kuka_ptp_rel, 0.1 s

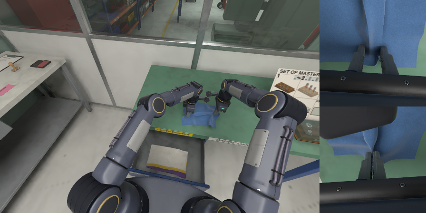R joints 6 60 3 60 -26 61 -82, 625 -252 903, 0 1 -100, 100 -1 0, 2. L joints -18 88 22 32 -42 74 -52, 616 -81 864, -1 0 -100, -100 0 1, 27. Torso joints 577. Base. Head 10 50. Camera 49 12 1586, 63 11 -77, 17 -98 0

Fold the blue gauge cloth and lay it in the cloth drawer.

R: GRIP(0.0)
L: PTP_REL {A1 -0.07, A2 0.15, A3 0.02, A4 -0.31, A5 0.04, A6 0.16, A7 -0.11}
L: GRIP(19.2)
